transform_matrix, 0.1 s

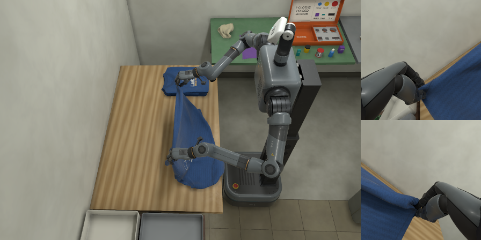R 576 -220 286, 43 2 -90, 90 2 43, 0, tips 15 39 124, 24 52 125, 6 50 126, -13 48 121. L 591 306 258, 43 0 -90, -90 -3 -43, 2, tips 14 -36 124, 24 -54 125, 6 -55 126, -13 -47 121. Base. Camera 443 1104 1758, 6 -58 -81, -100 -4 -5
right matrix: -0.028 0.900 0.434 0.576 1.000 0.022 0.019 -0.220 0.008 0.434 -0.901 0.286; gripper: 0.000; thumb: 0.015 0.039 0.124; index: 0.024 0.052 0.125; middle: 0.006 0.050 0.126; ring: -0.013 0.048 0.121
left matrix: 0.026 -0.903 0.428 0.591 -1.000 -0.028 0.003 0.306 0.009 -0.428 -0.904 0.258; gripper: 0.002; thumb: 0.014 -0.036 0.124; index: 0.024 -0.054 0.125; middle: 0.006 -0.055 0.126; ring: -0.013 -0.047 0.121
base: 0.000 0.000 0.000

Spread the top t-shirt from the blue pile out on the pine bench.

right matrix: -0.026 0.901 0.432 0.576 1.000 0.022 0.016 -0.221 0.005 0.433 -0.902 0.286; gripper: 0.001; thumb: 0.021 0.070 0.110; index: 0.023 0.034 0.117; middle: 0.006 0.040 0.120; ring: -0.013 0.047 0.121
left matrix: 0.028 -0.904 0.427 0.592 -1.000 -0.029 0.005 0.308 0.007 -0.427 -0.904 0.258; gripper: 0.000; thumb: 0.020 -0.067 0.110; index: 0.023 -0.036 0.117; middle: 0.006 -0.043 0.120; ring: -0.012 -0.047 0.121
